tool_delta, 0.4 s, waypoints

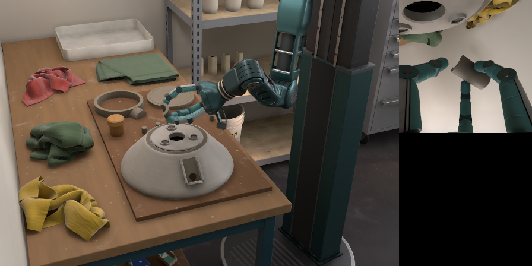R -76 659 1255, -94 31 -18, -8 -67 -73, 45, tips 0 -40 152, 22 13 156, -22 13 156. Base. Camera 1673, 0 50 87, 100 0 0

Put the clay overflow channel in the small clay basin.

R545551506499469545485t500500500i489493496m511493496 B500500500
